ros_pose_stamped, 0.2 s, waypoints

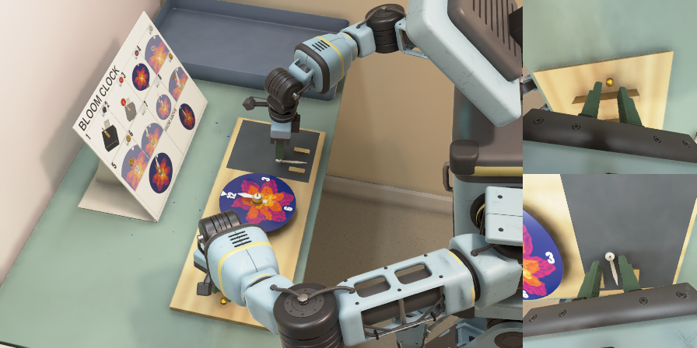R 482 -233 860, 0 0 -100, 15 -99 0, 29. L 511 208 860, 0 0 -100, 93 -36 0, 26. Base. Camera 301 901 2031, 13 -66 -74, -97 -23 3
right_pose: {position: {x: 0.4820, y: -0.2327, z: 0.8601}, orientation: {x: 0.997, y: 0.077, z: -0.001, w: 0.000}}
right_gripper: {position: 0.0285}
left_pose: {position: {x: 0.5106, y: 0.2081, z: 0.8604}, orientation: {x: -0.825, y: -0.565, z: 0.001, w: 0.001}}
left_gripper: {position: 0.0262}
base: {forward: 0.0000, left: 0.0000, turn_left: 0.000}

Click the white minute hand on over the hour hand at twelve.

right_pose: {position: {x: 0.4820, y: -0.2327, z: 0.8526}, orientation: {x: 0.997, y: 0.077, z: -0.001, w: 0.000}}
left_pose: {position: {x: 0.5107, y: 0.2080, z: 0.8603}, orientation: {x: -0.825, y: -0.565, z: 0.001, w: 0.001}}
base: {forward: 0.0000, left: -0.0002, turn_left: 0.000}
